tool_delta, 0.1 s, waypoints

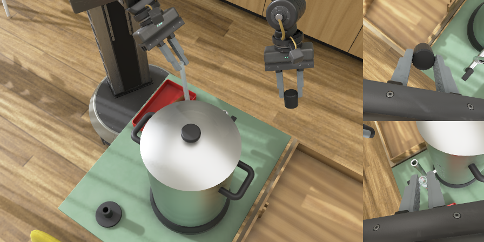R -14 700 571, 52 70 -48, -74 8 -67, 13. L 263 766 528, 19 87 -46, -95 28 13, 33. Camera 1108, -1 86 50, 100 2 0

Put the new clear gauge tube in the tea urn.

R524483509498503506496 L500500500499500501491
